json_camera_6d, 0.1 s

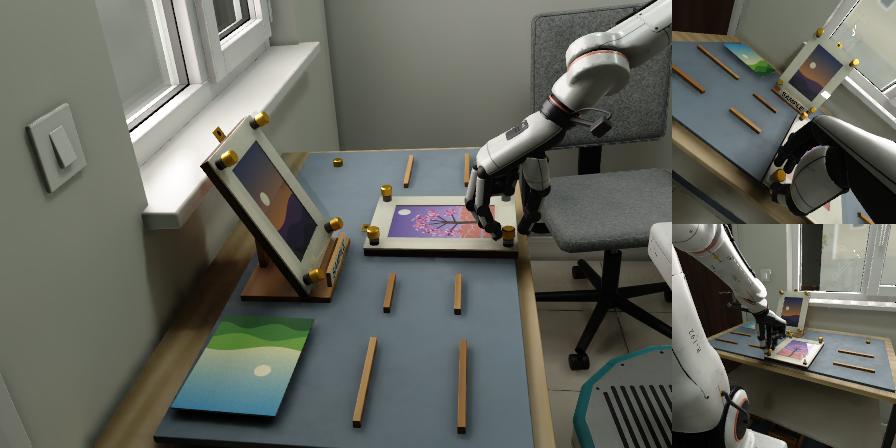R 297 2 1135, 13 87 47, -98 5 17, 25, tips 21 43 177, 34 90 178, 9 90 178, -14 57 94, -30 55 85. Base. Camera 632, -10 -88 -47
{"arm": {"position": [0.297, 0.002, 1.135], "rotation": [-0.124, 0.484, -0.866, -0.984, 0.055, 0.171], "gripper": 0.025, "thumb": [0.021, 0.043, 0.177], "index": [0.034, 0.090, 0.178], "middle": [0.009, 0.090, 0.178], "ring": [-0.014, 0.057, 0.094], "little": [-0.030, 0.055, 0.085]}, "base": [0.000, 0.000, 0.000]}

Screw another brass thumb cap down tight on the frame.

{"arm": {"position": [0.297, 0.000, 1.136], "rotation": [0.035, 0.463, -0.885, -0.992, 0.120, 0.024], "gripper": 0.025, "thumb": [0.021, 0.043, 0.177], "index": [0.034, 0.090, 0.178], "middle": [0.009, 0.089, 0.178], "ring": [-0.014, 0.057, 0.094], "little": [-0.030, 0.055, 0.085]}, "base": [0.000, 0.000, 0.000]}
